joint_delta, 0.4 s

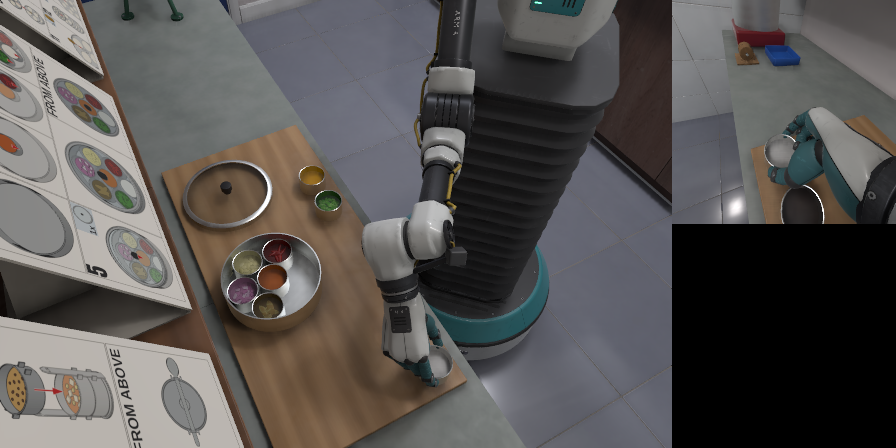R joints 40 -7 64 20 -64 4, 650 -60 61, -4 47 -88, 100 10 1, 34, tips 15 13 124, 15 80 126, 6 44 70, -10 40 62, -21 40 56. Torso joints 369. Base. Camera 1003 -101 886, -56 -20 -80, -31 95 -2

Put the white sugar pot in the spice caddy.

R504567611589356477485t501515498i501485498m500500495r500501496l500501497 B500500500
